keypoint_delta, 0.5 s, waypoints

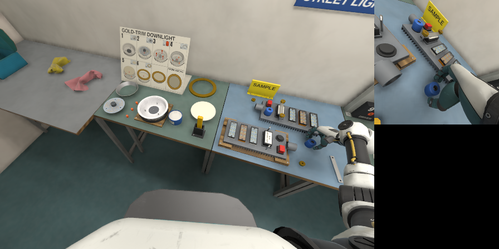R 622 677 366, 0 100 0, 4 0 100, 51, tips 15 14 124, 23 80 125, 6 80 125, -10 41 66, -21 39 59. Base. Camera 709, 0 82 57, 100 0 0

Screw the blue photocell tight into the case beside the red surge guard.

R499505500501500504501500495t500503500i500498500m500498500r500500499 B500500500
